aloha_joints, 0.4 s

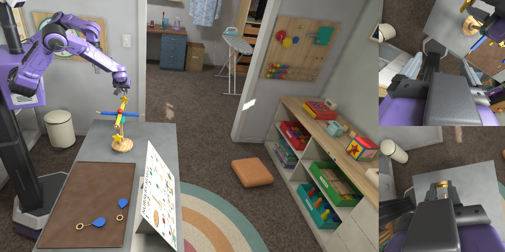R joints 150 15 8 103 40 -44 -79, 554 -125 326, 23 54 -81, 92 -40 0, 29. L joints 132 2 77 79 97 110 -144, 417 -50 453, 0 0 -100, 0 -100 0, 94. Torso joints 816. Base. Camera 230 -1433 992, 45 70 -56, 88 -47 12
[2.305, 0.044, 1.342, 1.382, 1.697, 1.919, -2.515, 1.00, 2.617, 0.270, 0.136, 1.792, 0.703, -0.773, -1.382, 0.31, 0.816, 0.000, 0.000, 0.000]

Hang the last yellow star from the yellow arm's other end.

[2.305, 0.045, 1.342, 1.385, 1.697, 1.917, -2.513, 1.00, 2.466, 0.321, 0.159, 1.811, 0.707, -0.616, -1.571, 0.00, 0.816, 0.000, 0.000, 0.000]
